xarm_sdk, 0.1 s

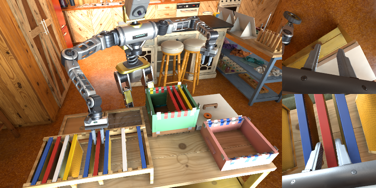R 545 -492 141, 51 -20 -84, -37 -93 0, 28. L 350 438 241, -1 1 -100, 92 39 0, 36. Base. Camera 1086 -512 821, -70 36 -62, 48 88 -4
right.set_servo_cartesian([544.6, -491.8, 141.4, 179.9, -33.2, -21.6])
right.set_gripper_position(213)
left.set_servo_cartesian([350.1, 438.5, 241.1, -179.9, -0.8, 112.9])
left.set_gripper_position(278)
base.move(0.0, 0.0, 0.0)

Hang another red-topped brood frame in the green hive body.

right.set_servo_cartesian([544.4, -491.7, 141.6, 179.9, -33.1, -21.6])
right.set_gripper_position(0)
